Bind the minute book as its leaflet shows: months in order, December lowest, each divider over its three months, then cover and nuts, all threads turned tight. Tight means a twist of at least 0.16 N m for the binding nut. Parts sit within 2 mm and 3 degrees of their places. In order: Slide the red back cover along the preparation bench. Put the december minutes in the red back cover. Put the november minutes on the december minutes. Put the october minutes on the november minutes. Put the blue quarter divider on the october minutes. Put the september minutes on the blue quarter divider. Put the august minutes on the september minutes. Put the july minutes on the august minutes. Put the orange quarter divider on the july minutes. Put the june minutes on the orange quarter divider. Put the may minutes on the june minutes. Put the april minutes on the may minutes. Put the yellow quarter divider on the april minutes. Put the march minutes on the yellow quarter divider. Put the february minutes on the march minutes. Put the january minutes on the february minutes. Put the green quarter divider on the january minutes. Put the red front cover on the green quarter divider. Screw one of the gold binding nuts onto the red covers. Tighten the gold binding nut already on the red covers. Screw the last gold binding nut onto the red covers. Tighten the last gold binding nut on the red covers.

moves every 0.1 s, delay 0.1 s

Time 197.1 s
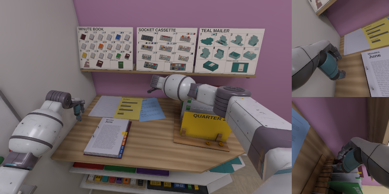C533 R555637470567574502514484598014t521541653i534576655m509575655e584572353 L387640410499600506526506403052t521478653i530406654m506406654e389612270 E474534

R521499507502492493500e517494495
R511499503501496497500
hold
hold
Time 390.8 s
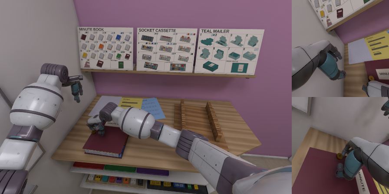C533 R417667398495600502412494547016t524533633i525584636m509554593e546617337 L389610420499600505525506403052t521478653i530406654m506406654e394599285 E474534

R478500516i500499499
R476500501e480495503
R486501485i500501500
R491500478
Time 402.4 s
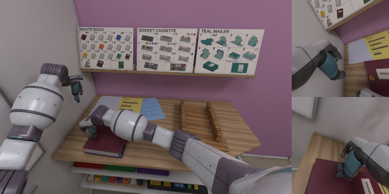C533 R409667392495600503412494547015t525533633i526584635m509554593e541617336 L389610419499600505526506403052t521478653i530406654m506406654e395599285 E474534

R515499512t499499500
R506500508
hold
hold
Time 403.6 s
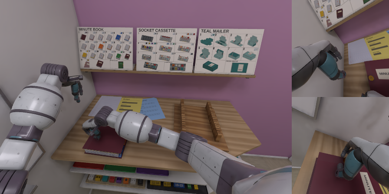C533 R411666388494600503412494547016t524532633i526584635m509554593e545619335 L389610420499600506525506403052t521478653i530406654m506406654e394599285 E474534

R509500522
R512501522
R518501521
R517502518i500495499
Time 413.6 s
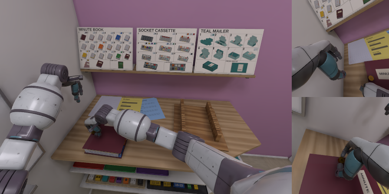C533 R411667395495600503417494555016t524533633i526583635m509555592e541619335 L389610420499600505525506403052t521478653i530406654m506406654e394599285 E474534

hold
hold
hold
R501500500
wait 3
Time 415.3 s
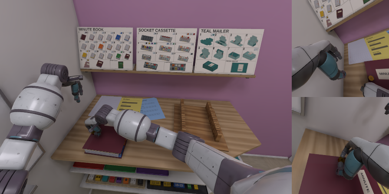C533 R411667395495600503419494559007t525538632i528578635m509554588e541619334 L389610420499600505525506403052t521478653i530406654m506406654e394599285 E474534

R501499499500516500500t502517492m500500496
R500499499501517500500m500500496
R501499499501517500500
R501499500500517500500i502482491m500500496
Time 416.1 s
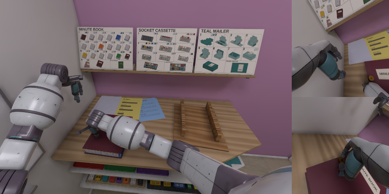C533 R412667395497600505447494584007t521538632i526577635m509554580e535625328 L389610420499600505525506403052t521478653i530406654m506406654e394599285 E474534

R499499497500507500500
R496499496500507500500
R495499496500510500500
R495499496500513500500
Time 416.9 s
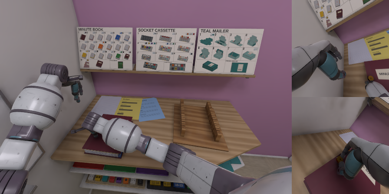C533 R413667395498600505466494594004t521541631i527576634m509555579e530627326 L389609419499600505525506403052t521478653i530406654m506406654e394599285 E474534

hold
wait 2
R499500500
Rt508515494m500501500
hold
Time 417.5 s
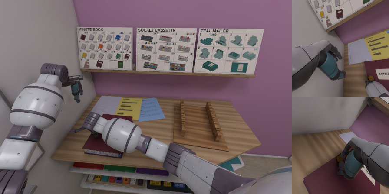C533 R414667396498600505466494594002t523542631i527573633m509555579e531627326 L389610420499600505525506403052t521478653i530406654m506406654e394599285 E474534

Rt507517493i503484493
Rt503517493i503485493
R492499496
Rt502516493i503486493
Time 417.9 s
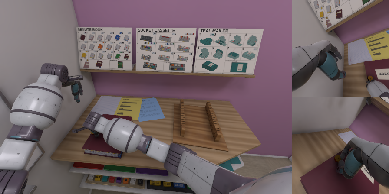C533 R414667396498600505466494594000t524551629i529566632m509556579e531627326 L389609419499600505525506403052t521478653i530406654m506406654e393599285 E474534

Rt503511496i502487494
Rt502507497i501493496m500499501
Rt502495501i500505500m500499506
Rt501483504i498517502m500498510
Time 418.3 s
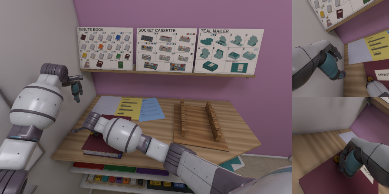C533 R414667396498600505466494594000t523551629i528565632m509555581e531627326 L389610420499600505525506403052t521478653i530406654m506406654e394599285 E474534

Rt501480504i498521503m500500508
Rt502481505i498516503m500501508
Rt501489501i499506501m500500505
Rt500497500
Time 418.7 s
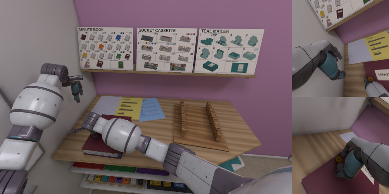C533 R413667395498600505465494594021t524529634i526585635m509554592e531627326 L389610420499600506525506403052t521478653i530406654m506406654e394599285 E474534

Rt500501499i500499500
Rt500503499i500499500
Rt500503499i500499500
Rt500503499i500499500
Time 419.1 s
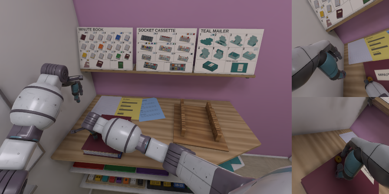C533 R413667395498600505465494594016t524533633i526584635m509554593e531627326 L389610420499600505525506403052t521478653i530406654m506406654e394599285 E474534

Rt500502500i500499500
hold
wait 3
R498500499500495500500
R496499498500489500500
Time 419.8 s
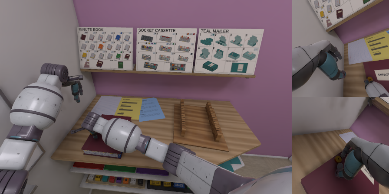C533 R412667395498600505461494592015t524533633i526583635m509554593e531627326 L389610420499600505525506403052t521478653i530406654m506406654e394599285 E474534

R497499498500484500500
R498500499500482500500
R500500500500480501500
R500499501500480501500
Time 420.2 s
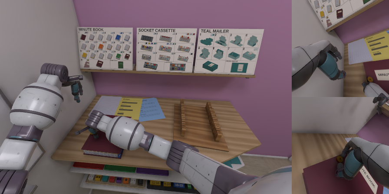C533 R411667394497600505438494578015t524533633i526583635m509554593e536625329 L389610420499600506525506403052t521478653i530406654m506406654e394599285 E474534

R500499501500481501500
R499499501499483501500
R499500500499489501500
hold
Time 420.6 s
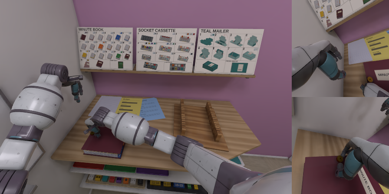C533 R411667395496600504424494565015t524533633i526583635m509554593e540621333 L389610420499600506525506403052t521478653i530406654m506406654e394599285 E474534

hold
R500499500500500500500
hold
hold
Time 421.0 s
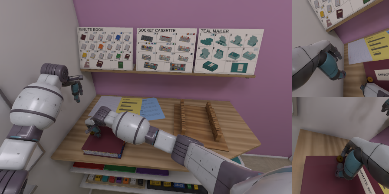C533 R411667395495600504424494564015t524533633i526583635m509554593e540621333 L389610420499600505525506403052t521478653i530406654m506406654e394599285 E474534

hold
hold
hold
R499500500
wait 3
R499500499
R498500497
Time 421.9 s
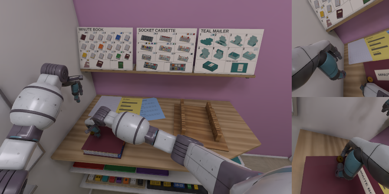C533 R411667395495600504424494564015t524533633i526583635m509554593e540621333 L389610420499600505525506403052t521478653i530406654m506406654e394599285 E474534

R497500496
R497500497
hold
R499500499
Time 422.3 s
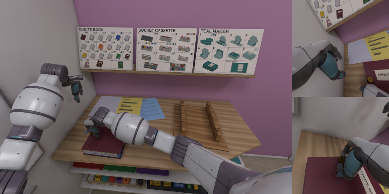C533 R410667393495600504424494564015t524533633i526583635m509554593e539622332 L389610420499600505525506403052t521478653i530406654m506406654e394599285 E474534

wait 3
Rt500502500i500497500
Rt500504500i500495500
Ri500495500
Rt500503500i500500499
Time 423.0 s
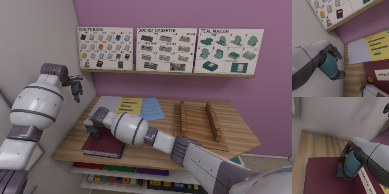C533 R410667393495600504424494564012t524536633i526581636m509554593e539622332 L389610420499600505525506403052t521478653i530406654m506406654e394599285 E474534

Rt500498500i500499499
Rt500504498i501493497m500500498
Rt501511495i502486494m500500496
Rt502516493i504482492
R500499500i503483492m500500496
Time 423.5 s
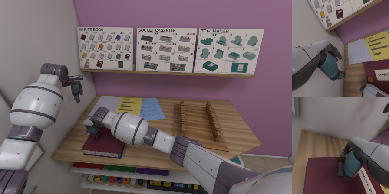C533 R410667393495600504424494564008t524538632i526578634m509554589e539622332 L389610419499600505525506403052t521478653i530406654m506406654e394599285 E474534

Rt502516494i503483492m500500496
Rm500500496
Rm500500496
Rm500500496
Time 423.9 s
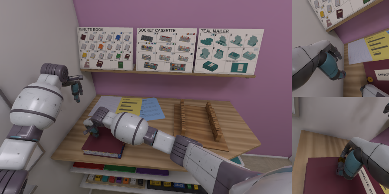C533 R409667393496600504424494564008t524538632i526578635m509554584e539622332 L389610420499600506525506403052t521478653i530406654m506406654e394599285 E474534

hold
R501499500500502500500m500500496
R501499500500507500500e499501499
R501499500500511500500
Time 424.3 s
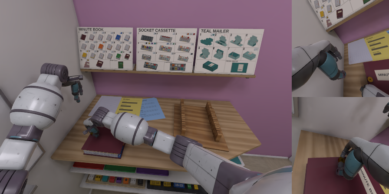C533 R410667393496600504428494569008t523538632i526578635m509554579e538622332 L389610419499600505525506403052t521478653i530406654m506406654e394599285 E474534

R501499500500512500500m500502499
R501499500500512500500
R501499500500512500500
R501499500501510500500
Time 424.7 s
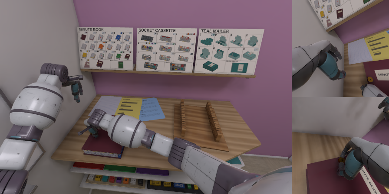C533 R410667393496600504440494580009t520538632i527578635m509556579e536624330 L389609419499600506525506403052t521478653i530406654m506406654e394599285 E474534

R501499500501506500500
hold
R502499501t508516493
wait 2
R500500500500500500500
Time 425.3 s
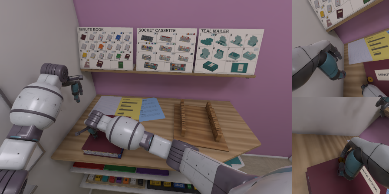C533 R410667393497600505442494581009t521538632i527578635m509556579e535625329 L389610420499600505525506403052t521478653i530406654m506406654e394599285 E474534

hold
hold
hold
R500500500500500500500
hold
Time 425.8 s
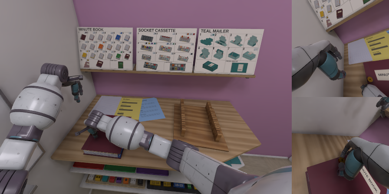C533 R409667393497600505441494580009t521538632i527578635m509556579e535625329 L389610420499600505525506403052t521478653i530406654m506406654e394599285 E474534

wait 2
Rt506512495i501488495
R501499500500502500500t502504499i501496499
R502499500500503500500t500499500i501500500
Ri500501500
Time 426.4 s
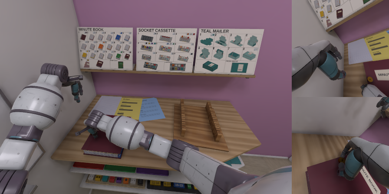C533 R410667393497600505442494581010t520537633i527579635m509556579e535625329 L389610420499600505525506403052t521478653i530406654m506406654e394599285 E474534

hold
Rt500499499i499500499
Rt500496500i500502499
Rt502491500i500507499m500499505
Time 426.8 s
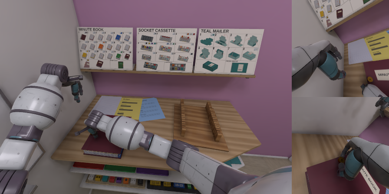C533 R410667393497600505443494582013t520536632i526581635m509556579e535625329 L389610420499600505525506403052t521478653i530406654m506406654e394599285 E474534

R500499500t503489503i499511499m500500507
Rt503494501i498509500m500500507
Ri499504500m500500507
Rt501500499m500499506
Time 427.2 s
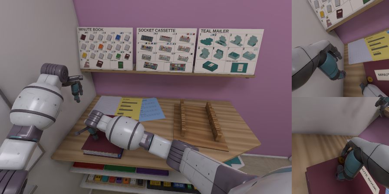C533 R410667393497600505443494582028t523526634i525591635m509556586e534625329 L389610420499600505525506403052t521478653i530406654m506406654e394599285 E474534

Rm500499505
Rm500499503
R500499500
R500496500
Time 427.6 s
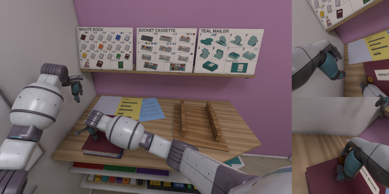C533 R410667393497600505443494582027t524526633i525591635m509554592e535625329 L389610420499600505525506403052t521478653i530406654m506406654e394599285 E474534

R501492500
R505487501
R512482502
R524477506
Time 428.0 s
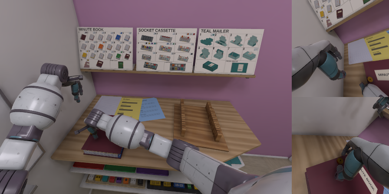C533 R411663393497600505443494582027t524526633i525591635m509554592e537624330 L389610420499600505525506403052t521478653i530406654m506406654e394599285 E474534

R536477510500501500500
R546482517499504500500e537494507
R552490524499506500500e539493505
R553498532499508500500e536494503
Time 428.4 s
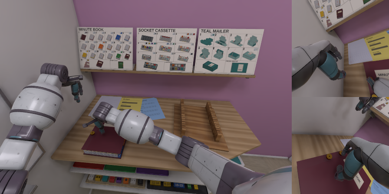C533 R430654400497600505447494584027t524526633i525591635m509554592e551622333 L389610420499600505525506403052t521478653i530406654m506406654e394599285 E474534

R552505536500510500500e532496501
R552510537499511500500
R552509538500511500500
R552507540500511499500
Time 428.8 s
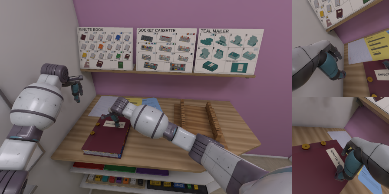C533 R452656415497600505460494592027t524526633i525591635m509554592e564620332 L389610419499600506525506403052t521478653i530406654m506406654e394599285 E474534

R552510539500512499500
R552511538500512500500e520493500
R552510538500512500500e519492501
R552507539501511500500e516492502
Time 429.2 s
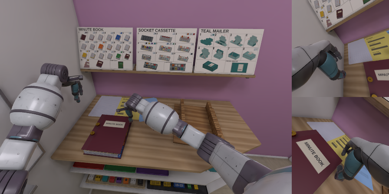C533 R471660430498600505474495596027t524526633i525591635m509554592e572618333 L389610420499600505525506403052t521478653i530406654m506406654e394599285 E474534

R552510538500511499500e512494502
R550510537500511499500e509494503
R547507536501511500500e507493503
R539507530501509500500e505494503
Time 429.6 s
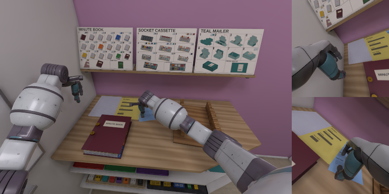C533 R495664448499600504492496600027t524526633i525591635m509554592e576615334 L389610420499600506525506403052t521478653i530406654m506406654e394599285 E474534

R530506522501507500500
R516504511
hold
hold
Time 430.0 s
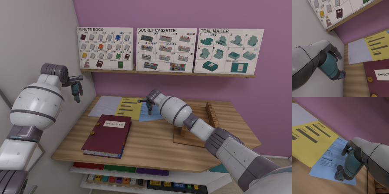C533 R504666454499600505498495600027t524526633i525591635m509554592e577613334 L389610419499600505525506403052t521478653i530406654m506406654e394599285 E474534

R500501499500500499500
R500501500
hold
hold
